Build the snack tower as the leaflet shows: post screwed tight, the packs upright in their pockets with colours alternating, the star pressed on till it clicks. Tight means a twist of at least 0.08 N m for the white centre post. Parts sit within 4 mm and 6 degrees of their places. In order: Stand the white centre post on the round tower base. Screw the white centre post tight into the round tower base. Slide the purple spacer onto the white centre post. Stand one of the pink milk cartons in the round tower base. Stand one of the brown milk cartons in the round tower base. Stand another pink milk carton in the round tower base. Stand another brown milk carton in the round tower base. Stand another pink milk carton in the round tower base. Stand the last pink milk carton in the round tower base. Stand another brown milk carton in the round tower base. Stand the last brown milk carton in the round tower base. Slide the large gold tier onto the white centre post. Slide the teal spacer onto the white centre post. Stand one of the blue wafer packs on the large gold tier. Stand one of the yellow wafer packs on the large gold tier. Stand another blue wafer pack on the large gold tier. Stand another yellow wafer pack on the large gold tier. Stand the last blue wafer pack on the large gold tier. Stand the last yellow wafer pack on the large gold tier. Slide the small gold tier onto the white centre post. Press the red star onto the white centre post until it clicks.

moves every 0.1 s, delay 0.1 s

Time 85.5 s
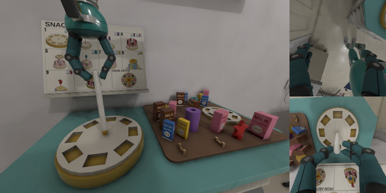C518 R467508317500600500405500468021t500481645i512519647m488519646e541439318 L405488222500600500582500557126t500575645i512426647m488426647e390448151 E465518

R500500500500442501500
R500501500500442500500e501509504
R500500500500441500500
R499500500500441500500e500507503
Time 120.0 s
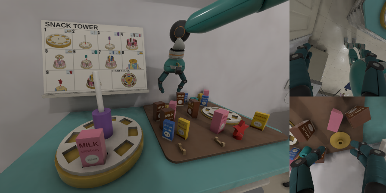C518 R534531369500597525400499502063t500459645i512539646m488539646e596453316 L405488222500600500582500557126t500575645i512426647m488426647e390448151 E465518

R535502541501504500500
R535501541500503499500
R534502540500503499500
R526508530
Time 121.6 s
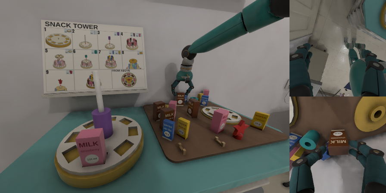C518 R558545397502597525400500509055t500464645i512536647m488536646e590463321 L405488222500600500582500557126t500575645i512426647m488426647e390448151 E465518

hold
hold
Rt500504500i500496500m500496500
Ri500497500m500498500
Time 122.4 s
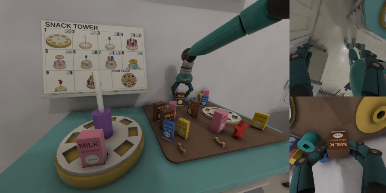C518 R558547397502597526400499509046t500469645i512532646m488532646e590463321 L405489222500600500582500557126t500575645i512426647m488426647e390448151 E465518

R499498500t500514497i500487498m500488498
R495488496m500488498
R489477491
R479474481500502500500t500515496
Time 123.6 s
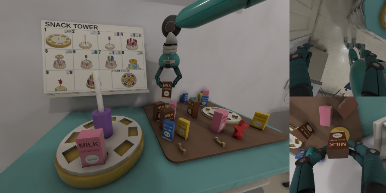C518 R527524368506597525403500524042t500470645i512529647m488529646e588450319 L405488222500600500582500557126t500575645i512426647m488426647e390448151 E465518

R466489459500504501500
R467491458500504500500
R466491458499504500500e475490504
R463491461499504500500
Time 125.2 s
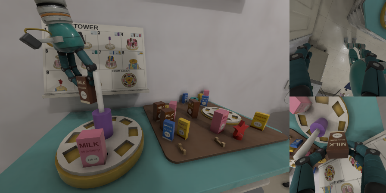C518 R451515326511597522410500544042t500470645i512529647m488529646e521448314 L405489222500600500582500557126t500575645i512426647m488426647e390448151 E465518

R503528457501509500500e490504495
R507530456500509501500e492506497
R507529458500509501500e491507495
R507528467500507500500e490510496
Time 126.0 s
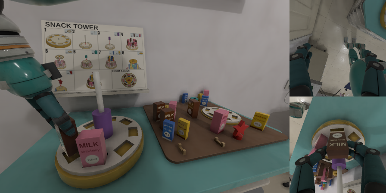C518 R454535298515597521420499559042t500470645i512529647m488529646e512454310 L405489222500600500582500557126t500575645i512426647m488426647e390448151 E465518

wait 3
R500501500
R500503500
R499505499499500500500
R499505498
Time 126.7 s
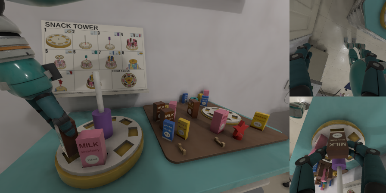C518 R453536298515597521419499559042t500470645i512529647m488529646e511455310 L405489222500600500582500557126t500575645i512426647m488426647e390448151 E465518

R499505499
R499505499
R500506500
R500505500
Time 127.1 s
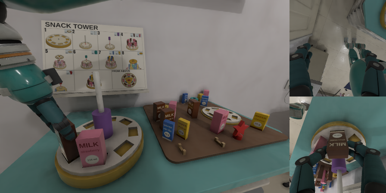C518 R453538298515597520419500559042t500470645i512529647m488529646e511456310 L405489222500600500582500557126t500575645i512426647m488426647e390448151 E465518

R500504500
R500499499
R500499499
R500500500
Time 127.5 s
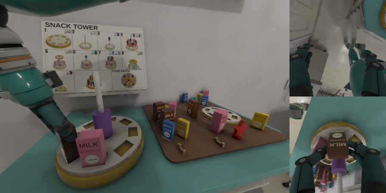C518 R453539298514597520419500559042t500471645i512529647m488529646e511457310 L405489222500600500582500557126t500575645i512426647m488426647e390448151 E465518

hold
hold
hold
R500498500
R500495500
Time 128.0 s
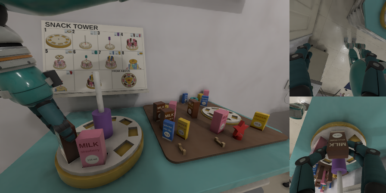C518 R453539298514597520419500559042t500471645i512529647m488529646e511457310 L405489222500600500582500557126t500575645i512426647m488426647e390448151 E465518

R500494500500501499500
R500495500
hold
hold
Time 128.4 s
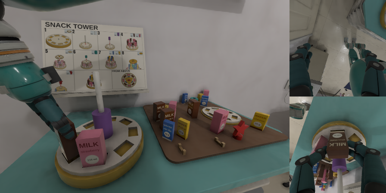C518 R453537298516597520420500560042t500471645i512529647m488530646e511456310 L405489222500600500582500557126t500575645i512426647m488426647e390448151 E465518

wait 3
R500500501497500500500
R500500503493499500500
R500500505491499501500
R500501506491500501500
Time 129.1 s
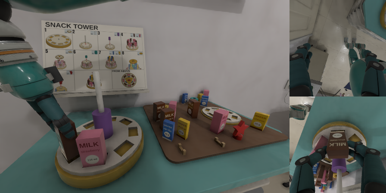C518 R453537298516598515420503559042t500471645i512529647m488530646e512457311 L405489222500600500582500557126t500575645i512426647m488426647e390448151 E465518

R501503505492501501500
R500504503
R500504501499500500500
R499502502
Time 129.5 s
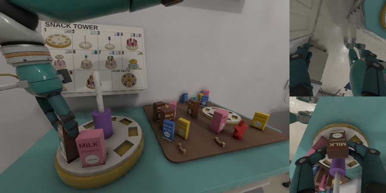C518 R453538300514599505420509559042t500471645i512529647m488530646e515460314 L405489222500600500582500557126t500575645i512426647m488426647e390448151 E465518

R499500505
R500500503502500500500
R500501498505500500500
R499501494508500500500
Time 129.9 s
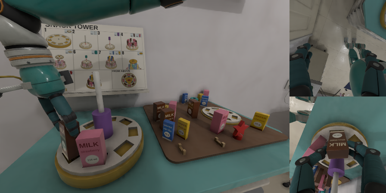C518 R453539301514599506420508559042t500471645i512529647m488530646e515461314 L405489222500600500582500557126t500575645i512426647m488426647e390448151 E465518

R499502493508500499500
R499503494507500499500
R500503495506500500500
R500503496504500500500
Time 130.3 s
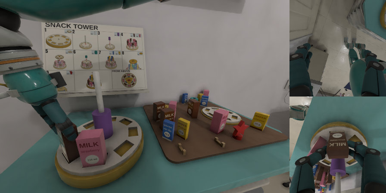C518 R453540299515597517420503560042t500471645i512529647m488530646e511459311 L405489222500600500582500557126t500575645i512426647m488426647e390448151 E465518

R500504497
R500504498
hold
hold
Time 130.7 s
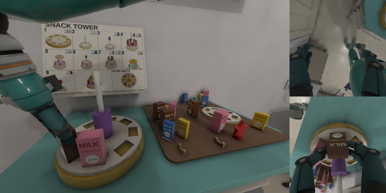C518 R453542298516597520420500560042t500471645i512529647m488530646e510459310 L405489222500600500582500557126t500575645i512426647m488426647e390448151 E465518

R500502500t500512497i500489497m500490498
Rt500505499i500496499m500496499
Rt500499500i500501500m500501500
Rt500498500i500502500m500502500
Rt500497500i500503500m500503500
Rt500496500i500504500m500504500
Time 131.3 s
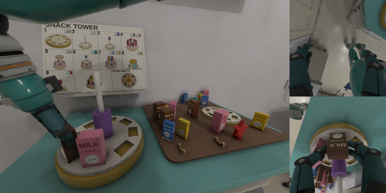C518 R453542298515597520420500560046t500468645i512531647m488531646e510459310 L405489222500600500582500557126t500575645i512426647m488426647e390448151 E465518

Rt500495500i500505500m500504500
hold
Ri500502500
hold
R500499500
R502489500
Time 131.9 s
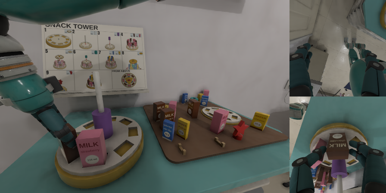C518 R453542298516597520420501560055t500463645i512536647m488535646e510459310 L405489222500600500582500557126t500575645i512426647m488426647e390448151 E465518

R504476500t500502500i500497500m500498500e506482501
R518471499501499500500i500498500m500499500e516475505
R536473499501499499500t500507499i500495499m500495499e528475512
R547481503501499499500t500512498i500491499m500491499e537479516
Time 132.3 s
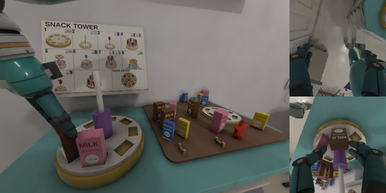C518 R456534298515597521419500559053t500465645i512535647m488535646e514453311 L405488222500600500582500557126t500575645i512426647m488426647e390448151 E465518

R551491508501499498500t500516497i500488498m500487498e541486517
R552495514t500498501i500500501m500500501e544489515
R551499518501500499500i500504501
R551501520501499498500
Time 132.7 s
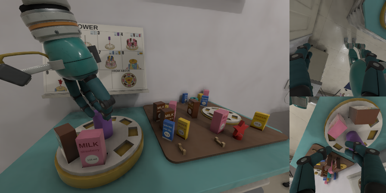C518 R478528301516596523418500558032t500477643i512526646m488525645e532445318 L405488222500600500582500557126t500575645i512426647m488426647e390448151 E465518

R550501522502499498500
R548500525
R546500528501499499500m500501500e552498502
R545501530501499498500e550498498
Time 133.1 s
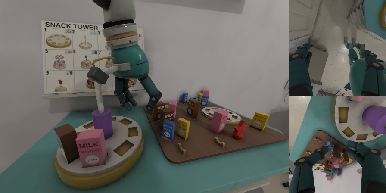C518 R500528311517595525418499557045t500469645i512531647m488530647e554445322 L405489222500600500582500557126t500575645i512426647m488426647e390448151 E465518

R543502532502499498500e549501496
R541502535502499499500e548504493
R540503537502499498500e544504491
R539501538503499498500
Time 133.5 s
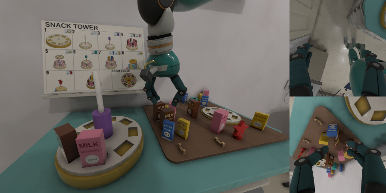C518 R519529325518594528417500556045t500468645i512531647m488531647e577445321 L405489222500600500582500557126t500575645i512426647m488426647e390448151 E465518

R539502537
R539503537502499499500
R538502537503498499500
R539502537503499498500
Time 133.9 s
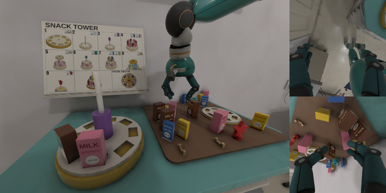C518 R536530342519593531416499554045t500468645i512531647m488531647e594448315 L405489222500600500582500557126t500575645i512426647m488426647e390448151 E465518

R539501537502499498500
R539502537502499498500
R539502537503499499500
R539502537503499499500
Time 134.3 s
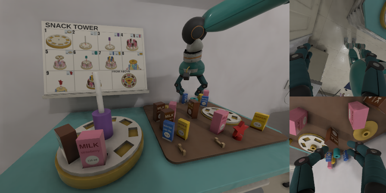C518 R554531359521592534415500553045t500468645i512531647m488531647e604450309 L405489222500600500582500557126t500575645i512426647m488426647e390448151 E465518

R539501537502499499500
R539502537502498499500
R539502538503498498500
R539502537e499501500
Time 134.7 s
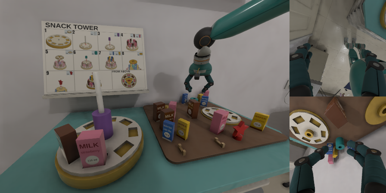C518 R571532375521590537414500551045t500468645i512531647m488531647e610452306 L405489222500600500582500557126t500575645i512426647m488426647e390448151 E465518

R539502537502499499500e496500503
R539501537503499498500
R539501537503499498500
R539502537502499499500
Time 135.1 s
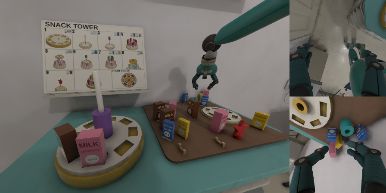C518 R588532392523589540413500550045t500468645i512531647m488531647e608452307 L405488222500600500582500557126t500575645i512426647m488426647e390448151 E465518

R538502537502499499500
R533502531502499498500
R525501524502499498500
R514500514502499499500
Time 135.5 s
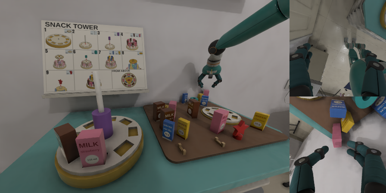C518 R605533407524587542412501548045t500468645i512531647m488531647e603457313 L405488222500600500582500557126t500575645i512426647m488426647e390448151 E465518

R505500505
hold
hold
R500511500500501500500
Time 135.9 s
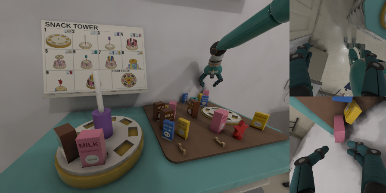C518 R608533411524586544412500548045t500468645i512531647m488531647e601459314 L405488222500600500582500557126t500575645i512426647m488426647e390448151 E465518

R500521500
R500524500
R500522500t500503500i500497500m500497500e493508506
R500520500
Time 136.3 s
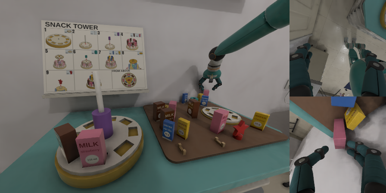C518 R608540411525586544412500548045t500468645i512531647m488531647e599462316 L405488222500600500582500557126t500575645i512426647m488426647e390448151 E465518

R500514500m500497500
R500509500t500505499i500496499m500496499
Rt500500501i500499500m500499500
Rt500499500
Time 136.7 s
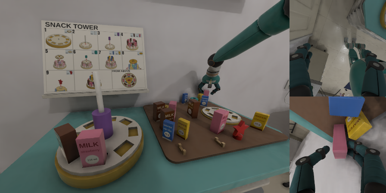C518 R608547411525586544413500548039t500472645i512528646m488528646e597465318 L405489222500600500582500557126t500575645i512426647m488426647e390448151 E465518

Rt500503500i500497500m500497500
Rt500507500i500490500m500490500
Rt500501500i500499500m500499500
Rt500503499i500499499m500499499
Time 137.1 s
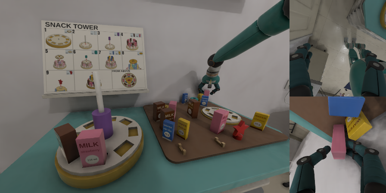C518 R608547411525586544412500548032t500475645i512524646m488524646e597465318 L405489222500600500582500557126t500575645i512426647m488426647e390448151 E465518

Rt500508497i500496498m500496498
Rt500516495i500487497m500488497
hold
hold
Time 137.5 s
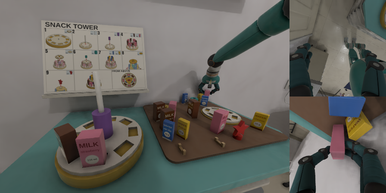C518 R608547411525586544412500548026t500479644i512522646m488522646e597465318 L405489222500600500582500557126t500575645i512426647m488426647e390448151 E465518

R500497500m500489497
R500486500
R500473500
R499463499
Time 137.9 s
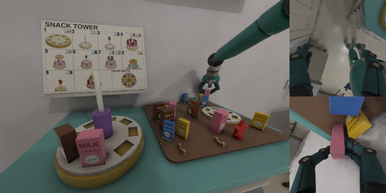C518 R608545411525586544412500548025t500479644i512522646m488521646e598464317 L405489222500600500582500557126t500575645i512426647m488426647e390448151 E465518

R498458498
R493458495
R487462490
R476470482
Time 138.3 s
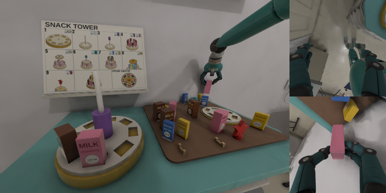C518 R607528410524586544412500548025t500479644i512521646m488521646e602456313 L405489222500600500582500557126t500575645i512426647m488426647e390448151 E465518

R466479474500499500500
R460489469499496500500
R458497467499493501500
R458501467499492501500
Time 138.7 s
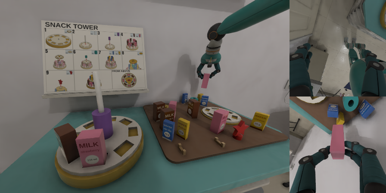C518 R593518399523586545411501546025t500479644i512521646m488521646e609451306 L405489222500600500582500557126t500575645i512426647m488426647e390448151 E465518

R458502467498492501500
R457502467498492501500e501495496
R457502467499492500500
R457501467499491500500
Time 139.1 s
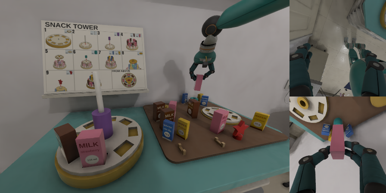C518 R575518385517587546406500535025t500479644i512521646m488521646e612450303 L405489222500600500582500557126t500575645i512426647m488426647e390448151 E465518

R458502466499492500500
R458502467499492501500
R457502467499492501500
R458502467499492500500
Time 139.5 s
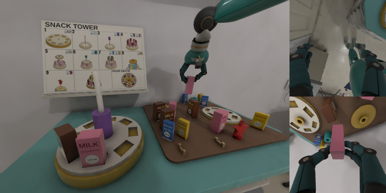C518 R556519370511587547403500522025t500479644i512521646m488521646e610449304 L405489222500600500582500557126t500575645i512426647m488426647e390448151 E465518

R458501467500492500500e482493511
R458502467500492500500
R458501467500492501500
R458502466500492501500
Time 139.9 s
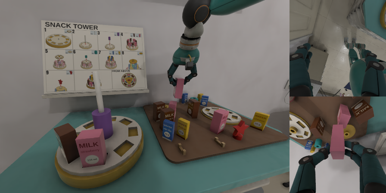C518 R537520356506587548401501510025t500479644i512521646m488521646e603446309 L405489222500600500582500557126t500575645i512426647m488426647e390448151 E465518

R458501467500492500500
R457502467500492500500e461493516
R457502467500492500500e458490514
R458501467500491500500
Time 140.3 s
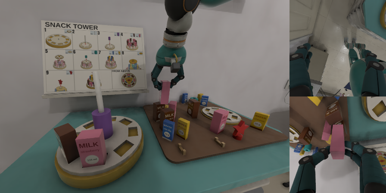C518 R518521341499587549400500498025t500479644i512521646m488521646e589444316 L405489222500600500582500557126t500575645i512426647m488426647e390448151 E465518

R458502467501492500500
R460506469501494500500
R464512471
R474519479499498501500
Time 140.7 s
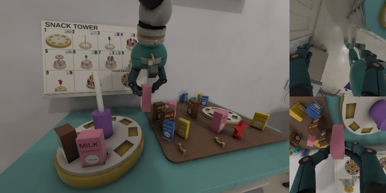C518 R500522327494586550401501487025t500479644i512521646m488521646e568442321 L405489222500600500582500557126t500575645i512426647m488426647e390448151 E465518

R483525487e471511504
R492527494500500500500
R497524497
R500514499
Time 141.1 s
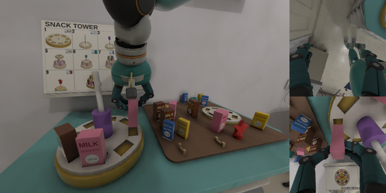C518 R491532320493587549401501486025t500479644i512521646m488521646e553447323 L405488222500600499582500557126t500575645i512426647m488426647e390448152 E465518

R501505500
hold
R500500500
hold
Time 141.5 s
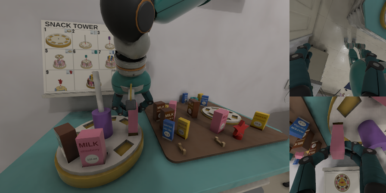C518 R491536320493587550401501486025t500479644i512521646m488521646e552449324 L405488222500600500582500557126t500575645i512426647m488426647e390448151 E465518

hold
R500500500
R499502501
R499504501500500499500
R499505501501499498500t500512497i500488496
R499505501501499498500
